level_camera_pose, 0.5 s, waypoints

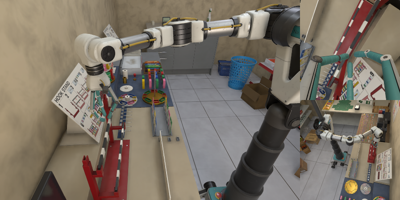R -183 459 571, 4 100 2, -100 4 -3, 18, tips 0 -9 200, 17 9 199, -16 10 200. Base. Camera 760, 0 55 83, 100 0 0
R454615393504600502400504497018t500500500i500500500m500500500 B500500500

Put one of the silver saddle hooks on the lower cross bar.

R449602423505600502400505496043t500484499i509506500m493503499
